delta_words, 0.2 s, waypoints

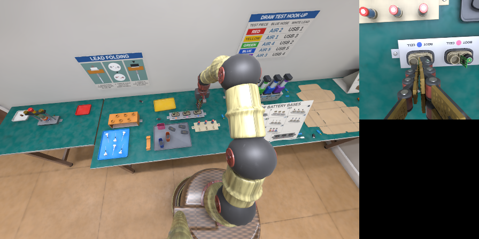R 150 830 605, 0 100 0, -99 0 -11, 0. Base. Camera 930, 0 86 51, 100 0 0

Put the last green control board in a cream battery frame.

R left 2 down 6 tipaway 0 close 1 B500500500
